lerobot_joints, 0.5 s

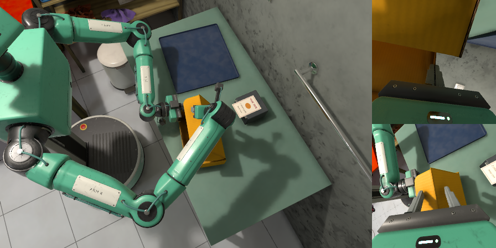R joints 80 31 -71 80 -72 87 -38, 645 -90 227, -20 50 -84, 97 -1 -24, 55. L joints 62 14 -96 103 -20 -95 98, 632 -27 130, 99 7 -15, -8 100 -3, 1. Torso joints 613. Base. Camera 530 -508 1187, 5 35 -93, 99 -14 0
{"right_j1.pos": 79.6, "right_j2.pos": 31.5, "right_j3.pos": -71.4, "right_j4.pos": 80.1, "right_j5.pos": -71.6, "right_j6.pos": 86.7, "right_j7.pos": -37.7, "right_grip.pos": 50, "left_j1.pos": 62.5, "left_j2.pos": 13.7, "left_j3.pos": -96.1, "left_j4.pos": 102.6, "left_j5.pos": -20.1, "left_j6.pos": -95.3, "left_j7.pos": 98.4, "left_grip.pos": 1, "t1.pos": 613.5, "forward.pos": 0.0, "left.pos": 0.0, "turn_left.pos": 0.0}

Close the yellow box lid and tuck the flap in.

{"right_j1.pos": 77.8, "right_j2.pos": 34.2, "right_j3.pos": -72.1, "right_j4.pos": 86.5, "right_j5.pos": -78.9, "right_j6.pos": 79.2, "right_j7.pos": -39.1, "right_grip.pos": 46, "left_j1.pos": 62.5, "left_j2.pos": 13.6, "left_j3.pos": -96.1, "left_j4.pos": 102.8, "left_j5.pos": -20.0, "left_j6.pos": -95.4, "left_j7.pos": 98.3, "left_grip.pos": 3, "t1.pos": 613.4, "forward.pos": 0.0, "left.pos": -0.1, "turn_left.pos": 0.0}
